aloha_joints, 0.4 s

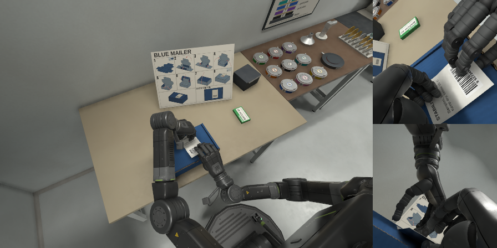R joints 24 1 -62 98 -79 -64 79, 505 66 106, 90 -2 -43, 43 -1 90, 19, tips 15 28 125, 21 62 125, 4 62 125, -12 62 122, -27 65 109. L joints 73 15 -46 59 77 -93 -60, 583 86 98, 1 12 -99, 7 99 12, 40, tips 15 -19 124, 21 -74 126, 4 -75 125, -12 -75 122, -28 -76 109. Torso joints 228. Base. Camera 265 290 885, 42 -28 -86, -54 -84 1
[1.267, 0.261, -0.807, 1.035, 1.340, -1.616, -1.051, 0.42, 0.015, -0.019, 0.124, 0.021, -0.074, 0.126, 0.004, -0.075, 0.125, -0.012, -0.075, 0.122, -0.028, -0.076, 0.109, 0.425, 0.021, -1.077, 1.704, -1.374, -1.118, 1.378, 0.19, 0.015, 0.028, 0.125, 0.021, 0.062, 0.125, 0.004, 0.062, 0.125, -0.012, 0.062, 0.122, -0.027, 0.065, 0.109, 0.228, 0.000, 0.000, 0.000]

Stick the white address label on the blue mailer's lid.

[1.262, 0.261, -0.816, 1.033, 1.331, -1.614, -1.051, 0.46, 0.015, -0.019, 0.124, 0.021, -0.079, 0.126, 0.004, -0.077, 0.127, -0.012, -0.075, 0.121, -0.027, -0.077, 0.109, 0.379, 0.026, -1.107, 1.761, -1.406, -1.147, 1.349, 0.22, 0.014, 0.025, 0.125, 0.021, 0.062, 0.125, 0.004, 0.062, 0.125, -0.012, 0.062, 0.122, -0.027, 0.065, 0.109, 0.228, 0.000, 0.000, 0.000]
